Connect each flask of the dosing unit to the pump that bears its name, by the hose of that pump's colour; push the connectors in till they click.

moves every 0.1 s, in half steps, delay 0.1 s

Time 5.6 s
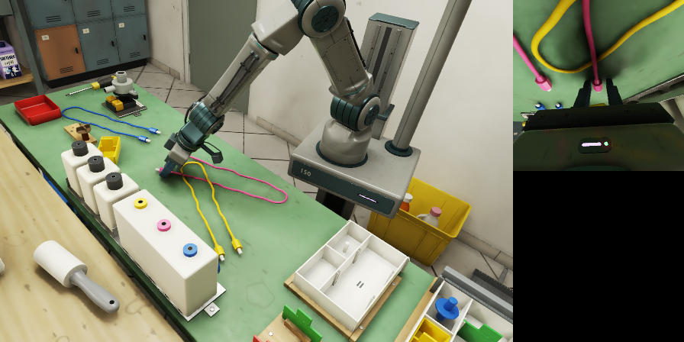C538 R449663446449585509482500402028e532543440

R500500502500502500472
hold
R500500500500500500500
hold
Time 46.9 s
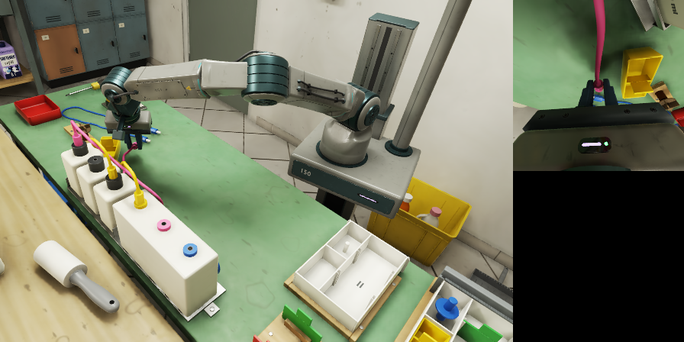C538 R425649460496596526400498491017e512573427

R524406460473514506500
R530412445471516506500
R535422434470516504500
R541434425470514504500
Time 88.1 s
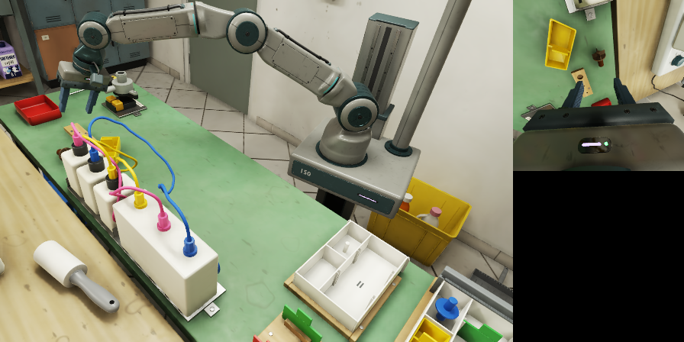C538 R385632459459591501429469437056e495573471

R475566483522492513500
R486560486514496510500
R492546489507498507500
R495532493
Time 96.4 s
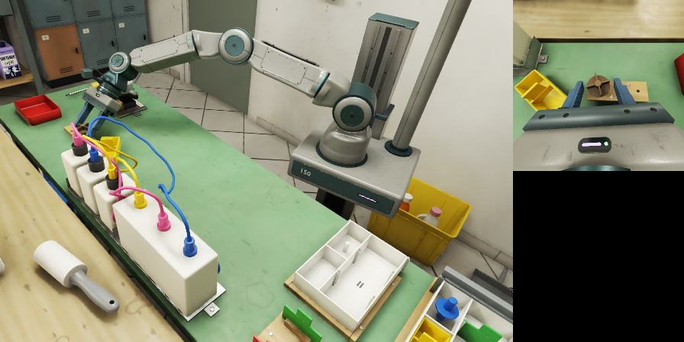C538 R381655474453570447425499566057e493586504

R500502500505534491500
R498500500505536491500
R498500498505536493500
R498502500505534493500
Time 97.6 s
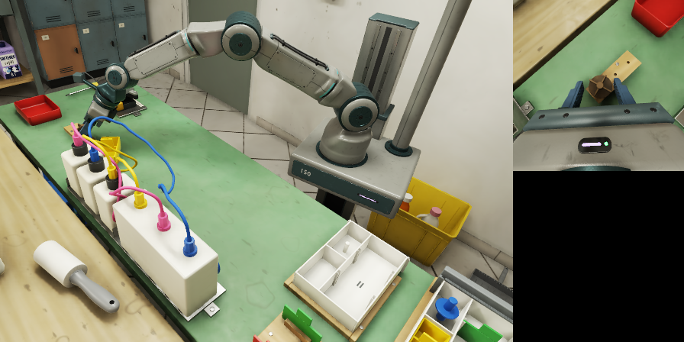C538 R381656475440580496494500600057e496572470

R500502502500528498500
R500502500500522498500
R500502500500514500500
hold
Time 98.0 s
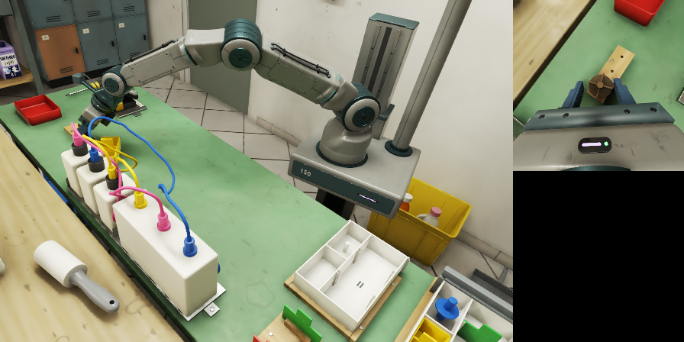C538 R381657476441580508513501599057e496575462

hold
hold
hold
R501498504500500500493
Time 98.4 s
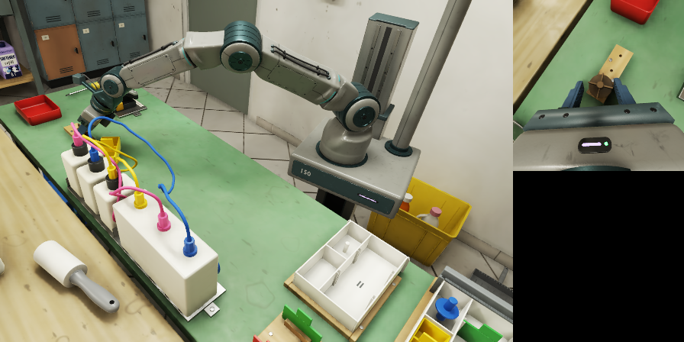C538 R380656476441580508515501599057e496575461

R501498510500500500482
R501498508
hold
R500498502502492500500
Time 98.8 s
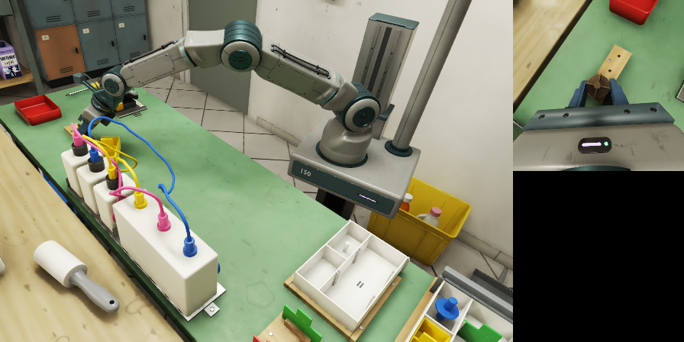C538 R381656477441580508514501599041e496574462

R500498502502482500497
R500498500500474500500
R500500500500470502500
R500500498502468502500
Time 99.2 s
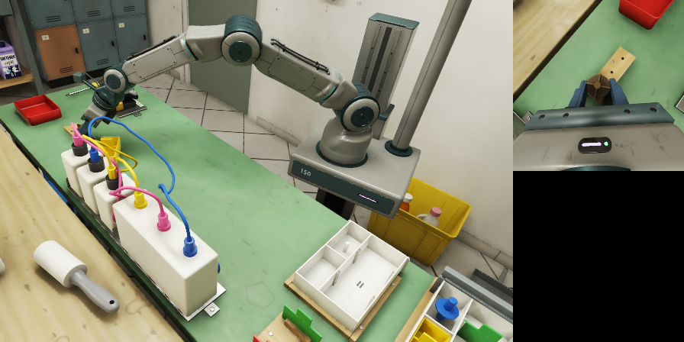C538 R381656476440580497497501600041e496572471

R500498498502466500500
R500498498502466500500
R500498498500466502500
R500498498500466502500
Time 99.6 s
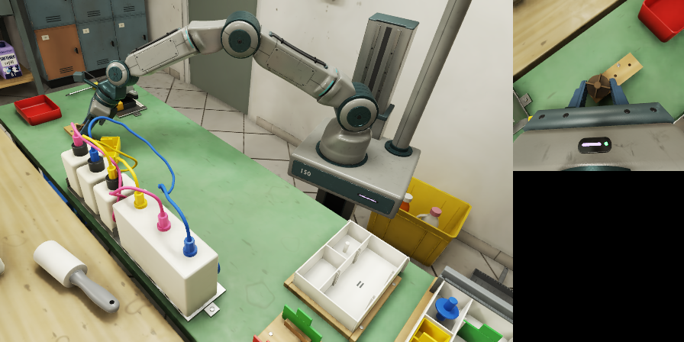C538 R381656475443580483472501596041e495574483

R502500500502466502500
R502500498502468502500
R500500498502468500500
R500500498500466500500
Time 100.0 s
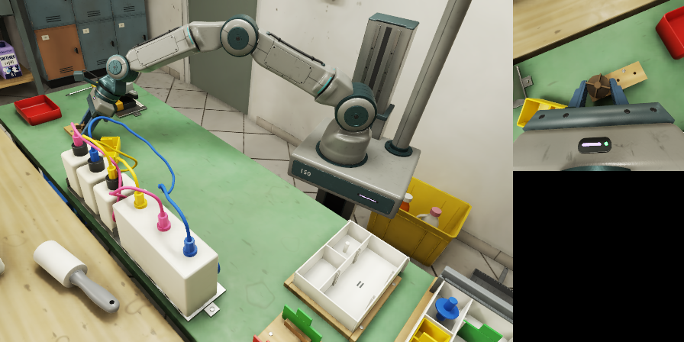C538 R381656475449580469449500586041e494578492

R502500498500466500500
R502500500500470502500
R502502498500474502500
R500502498500480500500
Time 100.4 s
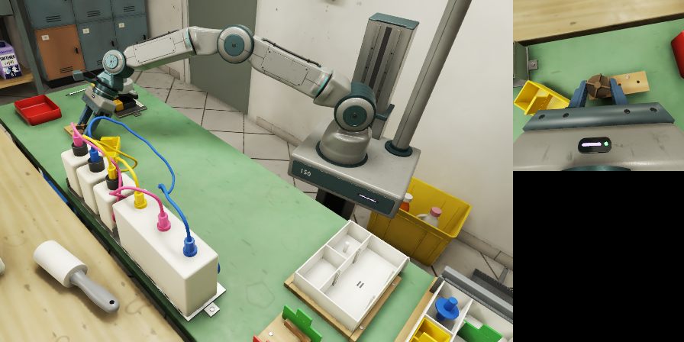C538 R381657474457580458430500572041e491586496

R500500498500484500500
hold
hold
hold
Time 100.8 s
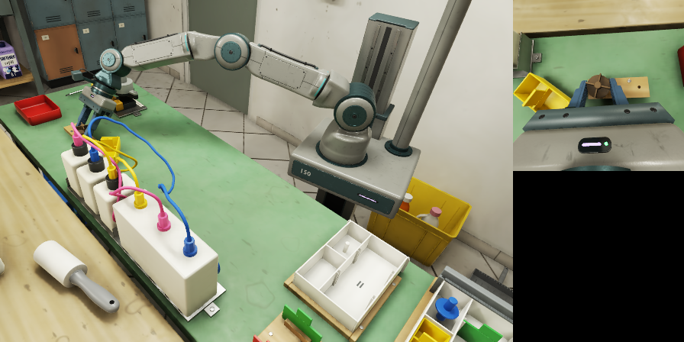C538 R381657474460580455425500567041e490590496

R500502500
R500502500500500500517
hold
hold
hold
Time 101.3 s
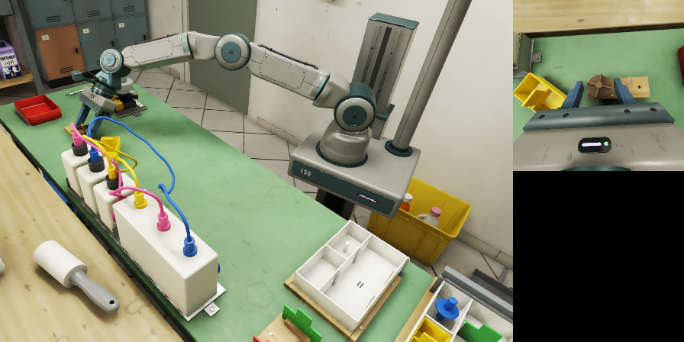C538 R381657474460580455425500566058e490590496

R502496502
R510476511
R519452521500500500504
R530434528502504500500
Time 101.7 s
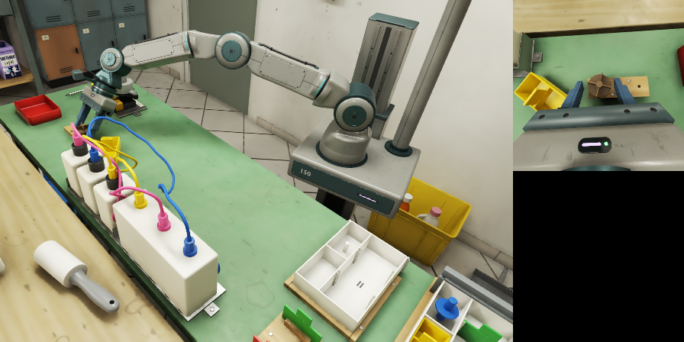C538 R382654475460580455425500567058e492585498

R538426527504510497504
R548422521503518495500
R559426514503522493500
R567432502505524493500
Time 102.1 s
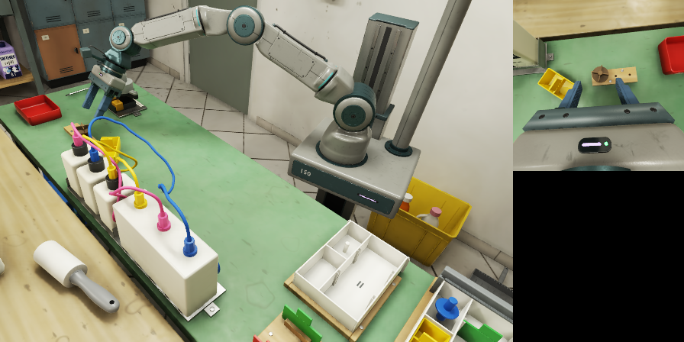C538 R391638481457581461432500574064e503564499

R572438495505524493500
R569446490503522493500
R563454491503518493503
R551464492503514495500
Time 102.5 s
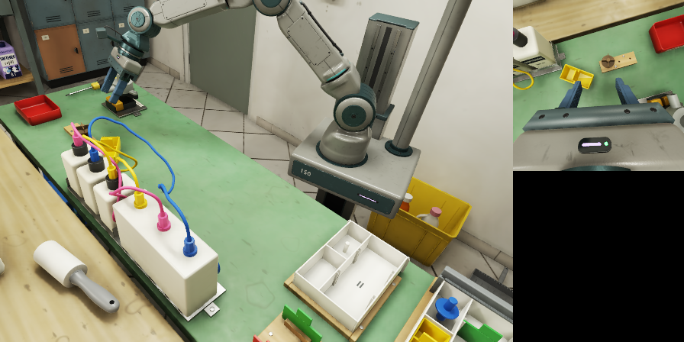C538 R406625480455584471446501584065e518545492

R540472494503512495500
R522484497
hold
hold
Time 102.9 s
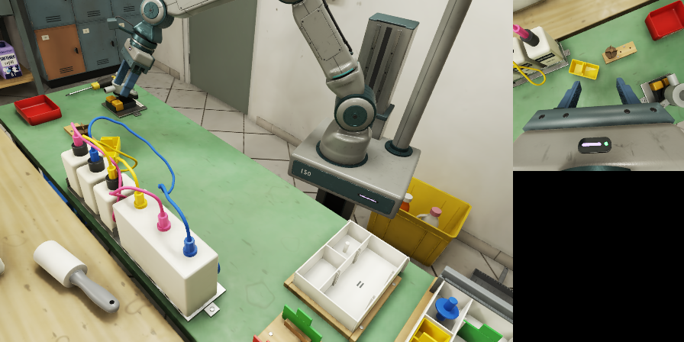C538 R413620479455586476453500588067e523540489

hold
hold
hold
hold
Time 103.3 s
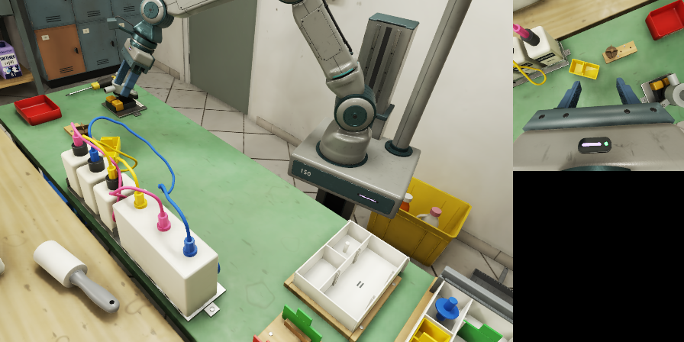C538 R413620479455586475452500588067e523540489

hold
hold
hold
hold
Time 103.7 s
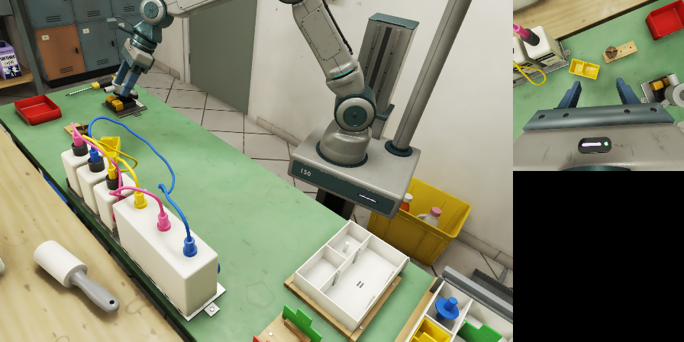C538 R413620479455586475452500588067e523540489

hold
hold
hold
hold
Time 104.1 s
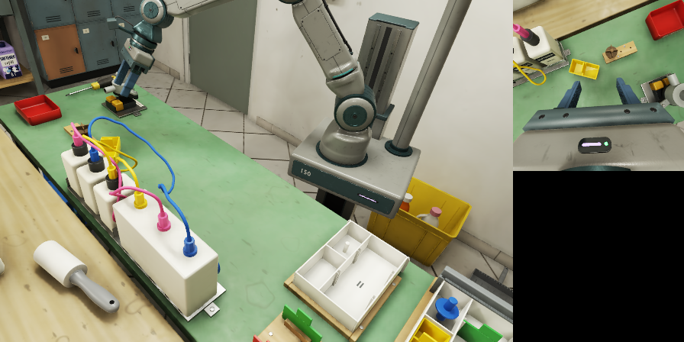C538 R413620479455586475452500588067e523540489

done
